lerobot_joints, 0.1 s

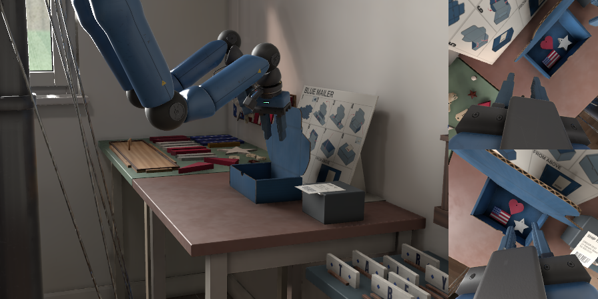R joints -18 19 99 8 -101 -21, 564 -29 180, 24 22 -95, 66 -75 -1, 34. L joints 7 22 102 20 -111 -54, 583 200 223, 23 -30 -93, -84 -54 -3, 35. Torso joints 721. Base. Camera -82 -1502 427, 32 93 -18, 95 -32 0
{"right_j1.pos": -17.6, "right_j2.pos": 19.2, "right_j3.pos": 98.8, "right_j4.pos": 8.3, "right_j5.pos": -100.8, "right_j6.pos": -20.9, "right_grip.pos": 36, "left_j1.pos": 6.6, "left_j2.pos": 22.1, "left_j3.pos": 102.0, "left_j4.pos": 20.5, "left_j5.pos": -111.2, "left_j6.pos": -54.3, "left_grip.pos": 37, "t1.pos": 720.6, "forward.pos": 0.0, "left.pos": 0.0, "turn_left.pos": 0.0}

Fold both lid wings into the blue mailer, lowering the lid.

{"right_j1.pos": -13.2, "right_j2.pos": 20.8, "right_j3.pos": 98.5, "right_j4.pos": 12.8, "right_j5.pos": -104.0, "right_j6.pos": -33.0, "right_grip.pos": 36, "left_j1.pos": 6.0, "left_j2.pos": 25.9, "left_j3.pos": 95.0, "left_j4.pos": 21.7, "left_j5.pos": -111.8, "left_j6.pos": -63.1, "left_grip.pos": 37, "t1.pos": 720.6, "forward.pos": -0.1, "left.pos": 0.0, "turn_left.pos": 0.0}
